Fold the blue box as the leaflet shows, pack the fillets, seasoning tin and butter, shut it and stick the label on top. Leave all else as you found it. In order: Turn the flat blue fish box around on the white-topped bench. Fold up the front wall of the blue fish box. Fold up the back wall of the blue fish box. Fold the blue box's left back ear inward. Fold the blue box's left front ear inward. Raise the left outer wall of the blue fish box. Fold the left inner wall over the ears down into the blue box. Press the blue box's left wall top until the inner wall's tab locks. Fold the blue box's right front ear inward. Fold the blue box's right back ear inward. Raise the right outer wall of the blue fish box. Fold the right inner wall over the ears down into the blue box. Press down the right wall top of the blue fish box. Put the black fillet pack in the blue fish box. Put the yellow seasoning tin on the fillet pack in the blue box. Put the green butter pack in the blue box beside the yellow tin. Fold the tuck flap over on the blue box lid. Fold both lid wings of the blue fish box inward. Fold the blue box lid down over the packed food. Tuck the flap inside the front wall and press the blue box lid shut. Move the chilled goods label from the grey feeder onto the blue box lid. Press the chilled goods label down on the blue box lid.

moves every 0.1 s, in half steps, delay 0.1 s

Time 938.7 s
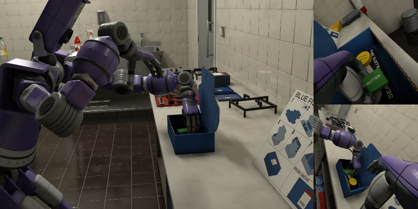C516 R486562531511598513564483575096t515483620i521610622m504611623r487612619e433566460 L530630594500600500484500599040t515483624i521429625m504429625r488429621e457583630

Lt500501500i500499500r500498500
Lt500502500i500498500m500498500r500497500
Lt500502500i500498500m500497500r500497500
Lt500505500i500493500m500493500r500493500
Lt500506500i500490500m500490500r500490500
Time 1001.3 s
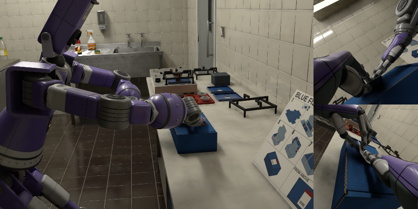C516 R529628563499597523534479592030t555604574i527643597m505654601r482645597e465573487 L521613585576564487437577510000t515463624i522448625m505448622r488451621e449589667

L500498500501500504500t500510500i500488500m500491502r500486501
Rm499498503r500499501 L497498499t500510500m500491502r500488500
Rr500500501 L479498502499500503500t500509500i499493501r500490501
L458496506m500497501
L447496511502500503500e486494522
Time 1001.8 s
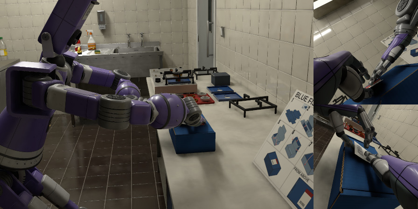C516 R529628563499597523534479592030t555604574i527643597m505654601r483645597e465573487 L519613585574566487435575511022t515474624i522436625m505437625r488436621e449588667

Rr499500499 L447492518502502503500e480488528
Rr500499500 L465482545502506506500t500501500m500499500e462470551
L483472576501508509500t500499500e438452577
Rm500500499r500501500 L498466595501510509500e421438584
Rm501501499r500501500 L503462599501512509500t499503500i500495500m500495500r500495500
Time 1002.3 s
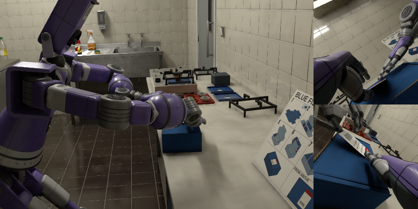C516 R529628563499597523534479592029t555604574i527643597m504652604r482644598e465573487 L509608597570570485432572515025t515475624i521435626m504436625r488435622e441583678

R502504499m501501498 L507458598502512511500t499510500i500490500m500489501r500490500
R502512499 L507454598502512511500t499512499i500490499m500489500r500490500
R500512500 L507452598504512509500t500511499
R498512501r500500499 L505454590503512508500i500497500
L503468558501508504500
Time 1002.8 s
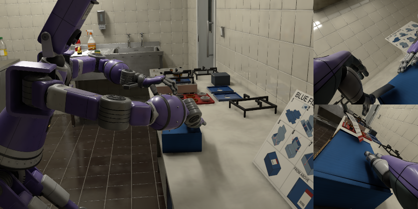C516 R529630563499597523534479592030t555604574i527645595m505653602r482644599e465574487 L511597622562576480428565524047t515487623i521425625m504424625r488424622e417568694

Ri500498503r500500499 Lt500500501
Ri500497504r500499500 Lt500498501
Ri500496505r500499500 Lt500497501
R500504500i499497504r500504495 Lt500496501
Ri499496505 L500500500
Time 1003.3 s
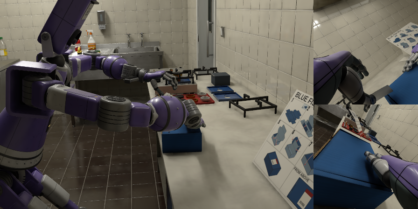C516 R529630563499597524534478591030t555604574i527646594m504653601r483639604e465575487 L511594627561576478428565526048t515487624i521424626m504424625r488424622e411566696

Lt500497500
Ri499495506r499504495 Lt500497500
Ri499494506
hold
Ri499494506r500499500
